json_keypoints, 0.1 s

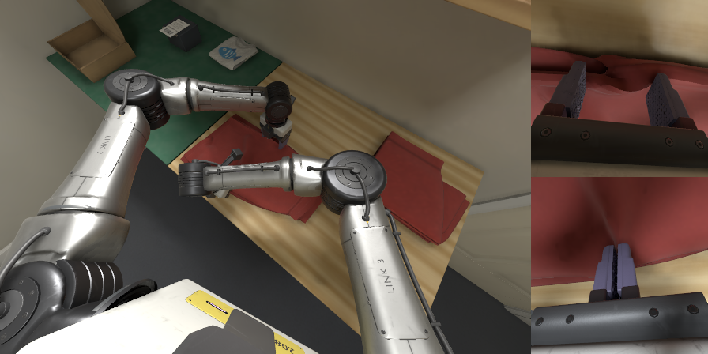R 335 218 39, 37 -7 -93, -18 -98 0, 3. L 555 147 38, 0 0 -100, -29 -96 0, 68. Base. Head 25 69. Camera 211 24 583, 33 15 -93, 42 -91 0
{"right": {"points": [291.3, 226.2, 149.9, 337.2, 229.2, 38.5, 333.2, 207.0, 38.6]}, "left": {"points": [555.8, 147.3, 157.6, 542.5, 105.2, 37.6, 568.3, 189.5, 37.5]}, "base": [0.0, 0.0, 0.000], "head": [0.435, 1.199]}

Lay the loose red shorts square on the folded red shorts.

{"right": {"points": [291.2, 226.2, 150.0, 337.0, 228.0, 38.6, 333.4, 208.4, 38.6]}, "left": {"points": [553.9, 146.5, 148.4, 540.7, 104.4, 28.4, 566.4, 188.7, 28.4]}, "base": [-0.1, -0.1, 0.000]}
